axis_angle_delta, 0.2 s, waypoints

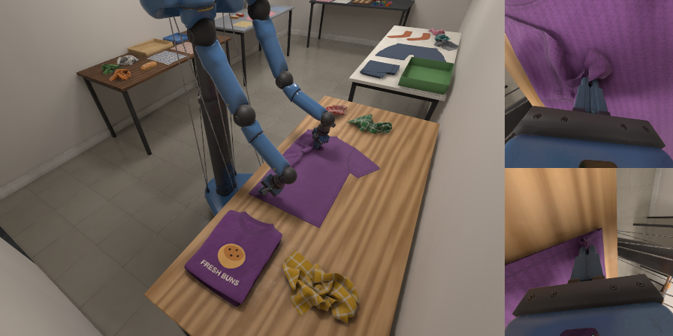R 404 -306 831, -61 -1 -79, -79 0 61, 4. L 496 165 831, -20 13 -97, 83 -50 -24, 5. Base. Camera 858 -1035 1798, -41 60 -68, 84 54 -4

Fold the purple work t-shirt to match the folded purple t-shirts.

right position: 0.0 0.0 0.0; gripper: 0.6
left position: 0.0 0.0 0.0; gripper: 0.7
base: 0.0 0.0 0.0
